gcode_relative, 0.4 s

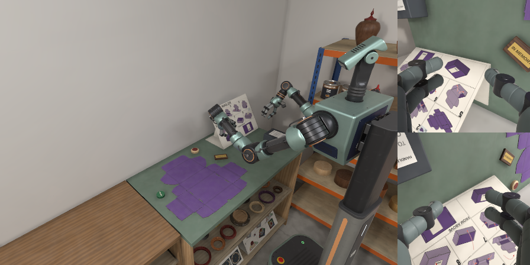R 640 -151 214, 13 57 -81, -2 82 58, 50, tips 0 -34 145, 12 33 146, -12 33 146. L 631 196 215, 15 -57 -81, -2 82 -58, 49, tips 0 34 145, 12 -32 147, -12 -32 147. Base. Camera -390 1066 1008, 73 -45 -51, -55 -83 -4

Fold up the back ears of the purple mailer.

T1 G91 G1 X-0.3 Y-0.2 Z0.3 A0.0 B0.0 C0.0 S49.8
T2 G91 G1 X0.1 Y0.1 Z-0.1 A0.0 B0.0 C0.0 S49.0
M100 (base) -24.2 116.2 2.4
